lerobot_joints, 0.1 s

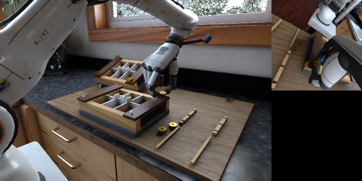R joints -1 40 68 -49 139 133, 588 2 88, 1 1 -100, -100 9 -1, 15, tips 26 41 155, 24 92 157, 9 62 100, -14 58 89, -30 56 80. Torso joints 520. Base. Camera 76 -391 334, 65 68 -33, 72 -70 -3
{"j1.pos": -0.6, "j2.pos": 39.8, "j3.pos": 68.2, "j4.pos": -48.6, "j5.pos": 138.8, "j6.pos": 132.7, "grip.pos": 11, "thumb_x.pos": 25.8, "thumb_y.pos": 41.3, "thumb_z.pos": 154.6, "index_x.pos": 24.4, "index_y.pos": 92.3, "index_z.pos": 156.9, "middle_x.pos": 9.2, "middle_y.pos": 62.5, "middle_z.pos": 100.1, "ring_x.pos": -13.9, "ring_y.pos": 58.0, "ring_z.pos": 88.5, "little_x.pos": -30.5, "little_y.pos": 55.9, "little_z.pos": 80.2, "t1.pos": 519.8, "forward.pos": 0.0, "left.pos": 0.0, "turn_left.pos": 0.0}

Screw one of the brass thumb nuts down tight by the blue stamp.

{"j1.pos": -6.3, "j2.pos": 37.2, "j3.pos": 72.8, "j4.pos": -59.4, "j5.pos": 134.1, "j6.pos": 115.6, "grip.pos": 11, "thumb_x.pos": 25.1, "thumb_y.pos": 41.4, "thumb_z.pos": 154.6, "index_x.pos": 23.7, "index_y.pos": 91.7, "index_z.pos": 156.9, "middle_x.pos": 9.2, "middle_y.pos": 61.6, "middle_z.pos": 104.8, "ring_x.pos": -13.9, "ring_y.pos": 57.9, "ring_z.pos": 91.4, "little_x.pos": -30.5, "little_y.pos": 56.0, "little_z.pos": 82.6, "t1.pos": 519.9, "forward.pos": -0.1, "left.pos": -0.1, "turn_left.pos": 0.0}
